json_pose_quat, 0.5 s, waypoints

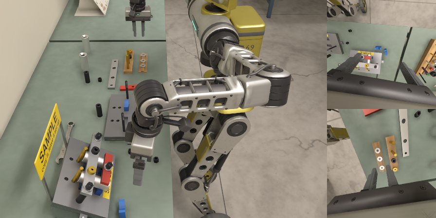R 300 -330 172, 0 0 -100, 100 -10 0, 26. L 340 548 291, 11 -9 -99, 26 96 -6, 110. Base. Camera 355 1099 924, -9 -76 -65, -99 12 0
{"right": {"position": [0.300, -0.330, 0.172], "rotation": [0.002, 0.741, 0.671, -0.001], "gripper": 0.026}, "left": {"position": [0.340, 0.548, 0.291], "rotation": [0.060, 0.128, 0.989, -0.036], "gripper": 0.110}, "base": [0.000, 0.000, 0.000]}

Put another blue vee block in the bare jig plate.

{"right": {"rotation": [0.004, 0.741, 0.672, 0.000]}, "left": {"position": [0.333, 0.554, 0.239], "rotation": [0.077, 0.276, 0.954, -0.083]}}
